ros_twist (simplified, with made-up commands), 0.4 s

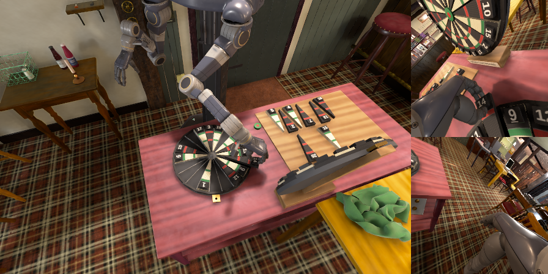R 335 -267 184, 0 0 -100, 100 0 0, 96, tips 15 -12 123, 21 106 124, 4 106 125, -13 107 122, -28 104 102. L 409 497 61, -3 6 -100, 27 -96 -6, 21, tips 15 -30 124, 24 -65 125, 6 -65 125, -10 -43 56, -22 -42 51. Base. Camera 904 545 887, -49 -31 -82, -50 87 -3

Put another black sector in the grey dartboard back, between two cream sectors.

right_twist: {linear: {x: 0.000, y: 0.000, z: 0.000}, angular: {x: 0.00, y: 0.00, z: 0.00}}
right_gripper: {position: 0.096}
right_thumb: {thumb_x: 0.000, thumb_y: 0.000, thumb_z: 0.000}
right_index: {index_x: 0.000, index_y: 0.000, index_z: 0.000}
right_middle: {middle_x: 0.000, middle_y: 0.000, middle_z: 0.000}
right_ring: {ring_x: 0.000, ring_y: 0.000, ring_z: 0.000}
right_little: {little_x: 0.000, little_y: 0.000, little_z: 0.000}
left_twist: {linear: {x: 0.017, y: -0.061, z: -0.013}, angular: {x: 0.00, y: 0.00, z: 0.00}}
left_gripper: {position: 0.006}
left_thumb: {thumb_x: 0.000, thumb_y: 0.000, thumb_z: 0.000}
left_index: {index_x: 0.000, index_y: 0.000, index_z: 0.000}
left_middle: {middle_x: 0.000, middle_y: 0.000, middle_z: 0.000}
left_ring: {ring_x: 0.000, ring_y: 0.000, ring_z: 0.000}
left_little: {little_x: 0.000, little_y: 0.000, little_z: 0.000}
cmd_vel: {linear: {x: 0.000, y: 0.000}, angular: {z: 0.000}}
